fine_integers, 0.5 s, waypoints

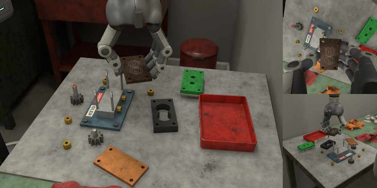R 573 28 145, -1 0 -100, 88 48 -1, 52, tips 0 -39 175, 30 36 178, 0 36 178, -30 36 178. Base. Camera 780 -533 512, -26 75 -60, 95 31 -3
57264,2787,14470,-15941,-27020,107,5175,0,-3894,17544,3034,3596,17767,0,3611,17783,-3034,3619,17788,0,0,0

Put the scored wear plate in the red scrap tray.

68806,3531,11774,-6129,-30857,40,3677,0,-802,16547,3034,1915,17370,0,1930,17387,-3034,1850,17387,11,0,3
